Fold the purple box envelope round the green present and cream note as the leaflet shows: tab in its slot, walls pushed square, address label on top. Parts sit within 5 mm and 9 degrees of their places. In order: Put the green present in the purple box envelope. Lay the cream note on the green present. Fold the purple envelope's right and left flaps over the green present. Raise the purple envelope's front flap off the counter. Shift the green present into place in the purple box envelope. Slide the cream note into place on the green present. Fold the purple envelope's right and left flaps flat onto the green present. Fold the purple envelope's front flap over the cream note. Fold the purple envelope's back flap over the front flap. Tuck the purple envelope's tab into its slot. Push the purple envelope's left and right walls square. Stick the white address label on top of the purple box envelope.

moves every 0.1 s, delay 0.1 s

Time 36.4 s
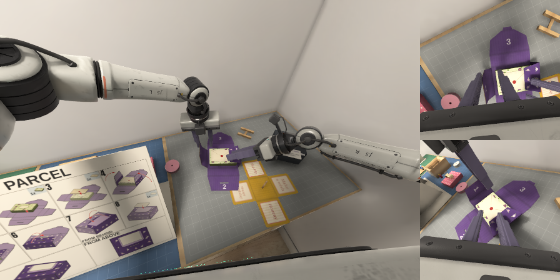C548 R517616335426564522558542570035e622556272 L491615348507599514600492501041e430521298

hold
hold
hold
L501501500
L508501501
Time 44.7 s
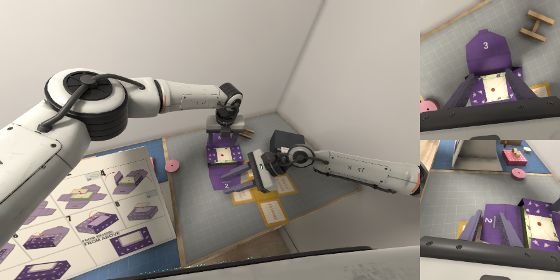C548 R510626309425566498493496600044e621561270 L509620350498599514600501502080e453531298

R500502505
R500502506
hold
R500501504
hold
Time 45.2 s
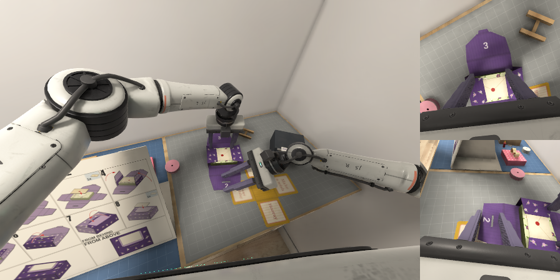C548 R510626310425566497493496600044e620562271 L509620351498599514600501502080e453531298

hold
R500499502
R500497503
R500495503
R500494503
R500492504501500501500
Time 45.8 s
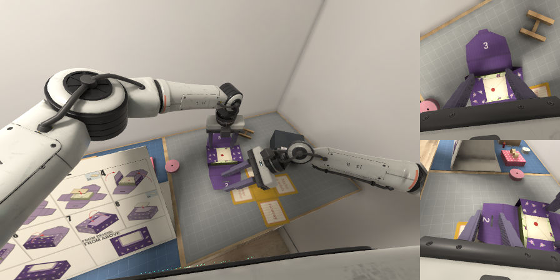C548 R510624311425567497493496600045e620561271 L509620350498599514600501502080e453531298

R500489505501500502500
R500488506501501504500
R501488508501501506500
R503490510500500506500
R506491513501500505500
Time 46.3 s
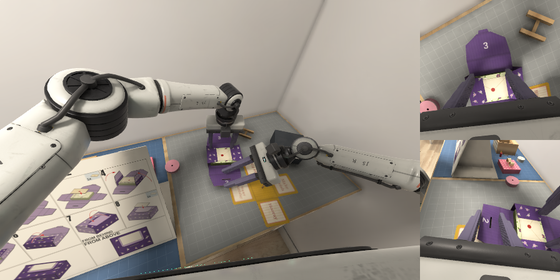C548 R510619312421561497493496600045e621560270 L509620351498599515600501502080e453531298

R512492516502501502500
R519494518502501499495
R522503516502501498500
R521510512502501498500e504494496
R513509506
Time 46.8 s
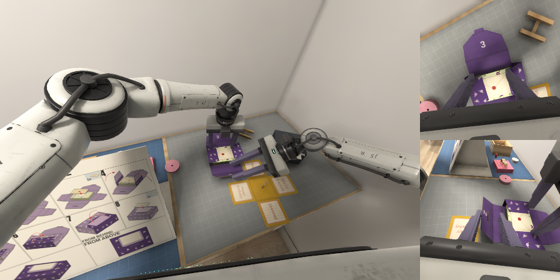C548 R518617319420561498493494600041e623559268 L509620351498599515600501502080e453531298

R505503503501500499500
hold
R500500501500500500460
hold
hold
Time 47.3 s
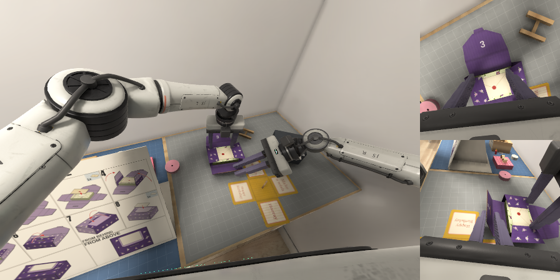C548 R520618320421561499493493600010e623558268 L509620351499599515600501502080e453531298

hold
hold
hold
hold
hold
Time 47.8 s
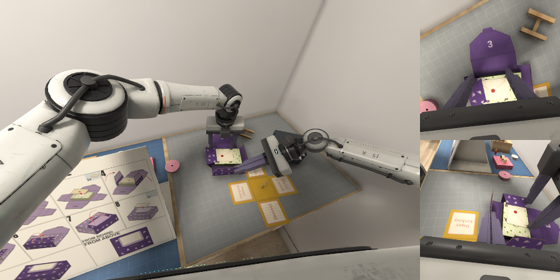C548 R520618320421561499493493600001e623558268 L509621350499599514600501502080e452532298

hold
R500501500500500500540
R500501500500500500540
R500500500500500500540
R500500500499500500540
R500500500499500500540
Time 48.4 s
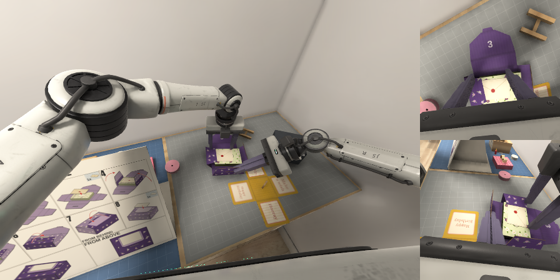C548 R520618320421561499493493599004e623558267 L509621350499599514600501502080e452532298

R500500501
hold
hold
R500498501 L501500500
R500492501 L500495500
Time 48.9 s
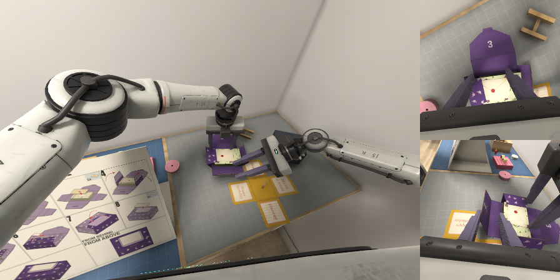C548 R520618320421561499493493600044e623558268 L509621350499599514600501502080e452532298

R500485500 L497489500
R500481499 L492483499500498498500
R500482501 L487478498500497497500
R499485506 L480474498500498496500
R498489511500500497540 L471474497500498496481
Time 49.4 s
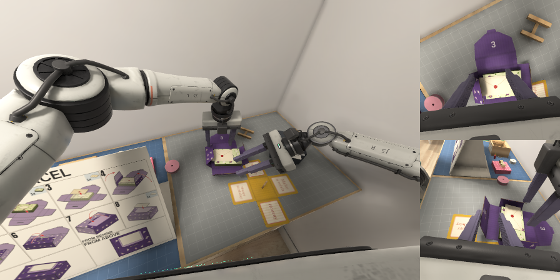C548 R520611320421561499493493600044e624555267 L506614349501599514600498504080e446526298

R496494519499501490540 L461476496500498497500
R495497525498502485540 L452480495499498498465
R494500529498502483540 L447486495499499499500
R494504529498502483535 L454492495
R493508526498503483500 L475497497
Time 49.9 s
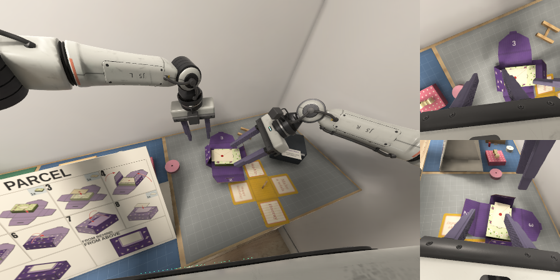C548 R519607329432573499494496600076e617554280 L486603348506599515599493507061e420516295

R495508521499502486500
R498504512500501493500
hold
hold
hold
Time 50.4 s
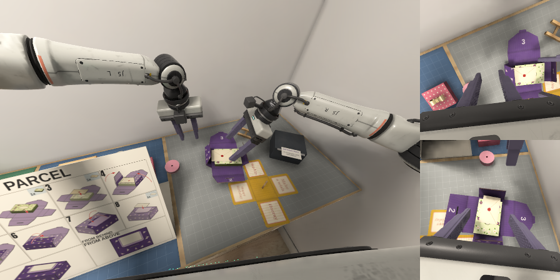C548 R516610340450587498497500600100e606553291 L477601346506599514599493507045e415515293

R500501500500500500500
hold
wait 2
R496518499500500500492
R494534499500501500500
R495532499
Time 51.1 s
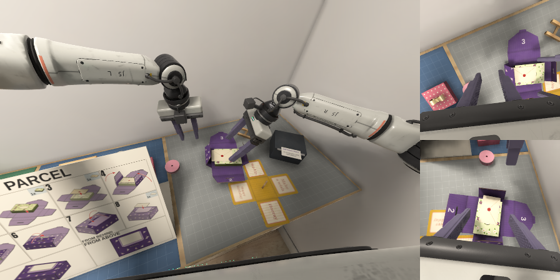C548 R516613340450587498497500600100e606554291 L477601347506599514599493507045e415515293

R498522500
R499515500
R500510500
R500505499
hold
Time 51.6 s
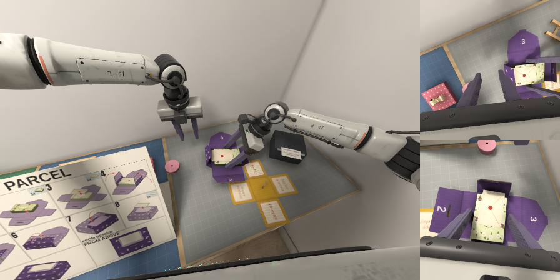C548 R514625340450586499498500600092e604559291 L477601346506599514599493507045e415515293

R500500500
R500500500500500500480
hold
R500500500
hold
hold
